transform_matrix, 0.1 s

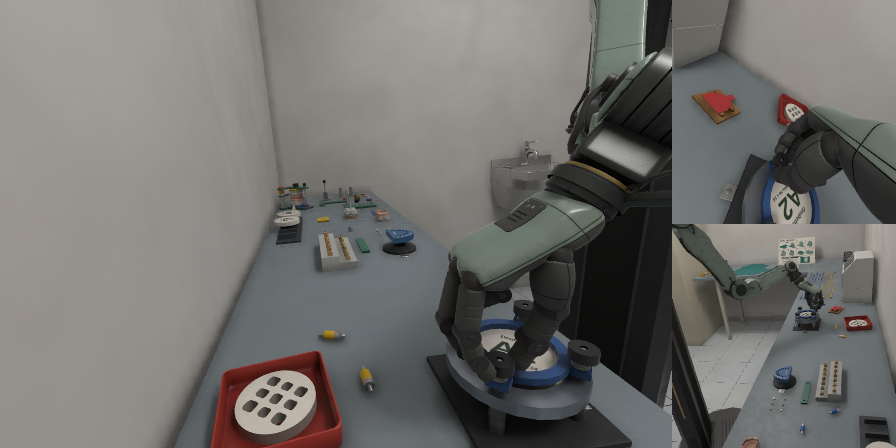R 668 187 95, 1 -1 -100, 83 -56 1, 15, tips 17 40 148, 31 75 149, 8 73 149, -13 52 67. Camera 929 355 317, -44 -86 -25, -88 48 -8
matrix: 0.561 0.828 0.007 0.668 0.828 -0.561 -0.008 0.187 -0.003 0.010 -1.000 0.095; gripper: 0.015; thumb: 0.017 0.040 0.148; index: 0.031 0.075 0.149; middle: 0.008 0.073 0.149; ring: -0.013 0.052 0.067

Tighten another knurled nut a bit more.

matrix: 0.761 0.648 0.004 0.671 0.648 -0.761 -0.009 0.189 -0.003 0.010 -1.000 0.096; gripper: 0.000; thumb: 0.027 0.067 0.138; index: 0.029 0.064 0.145; middle: 0.007 0.062 0.144
